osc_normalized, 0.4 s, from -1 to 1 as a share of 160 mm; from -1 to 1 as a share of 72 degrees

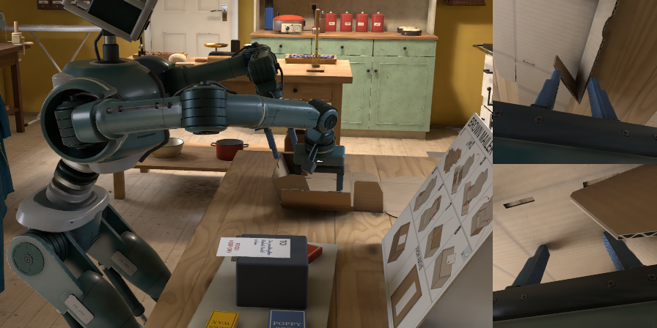R 532 -23 17, -1 35 -94, -100 -4 0, 80. L 438 89 82, 29 3 -96, -95 -7 -29, 41. Base. Camera 646 -1493 500, -18 94 -27, 98 19 1

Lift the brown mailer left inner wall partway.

[0.000, 0.000, 0.000, 0.000, 0.000, 0.000, -0.46, 0.140, 0.226, 0.148, -0.094, 0.077, 0.409, 0.04, 0.000, 0.000, 0.000]
